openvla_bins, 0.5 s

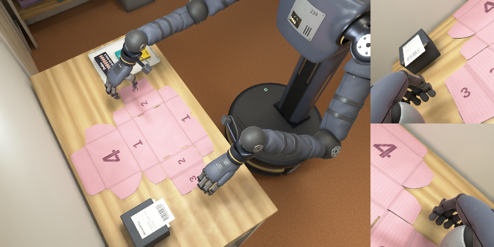R -224 -124 1245, 10 43 90, -85 51 -15, 60, tips 15 10 124, 21 84 125, 4 84 125, -12 85 122, -28 87 109. L 88 175 1076, -3 49 87, 85 -44 28, 60, tips 15 -9 124, 21 -84 126, 4 -85 125, -12 -85 122, -28 -87 109. Base. Camera 1891, -1 -47 -88

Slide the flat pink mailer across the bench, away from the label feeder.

126 130 130 128 128 128 160 128 128 128 128 128 128 128 128 128 128 128 128 128 128 128 42 118 144 143 150 117 160 128 128 128 128 128 128 128 128 128 128 128 128 128 128 128 128 128 128
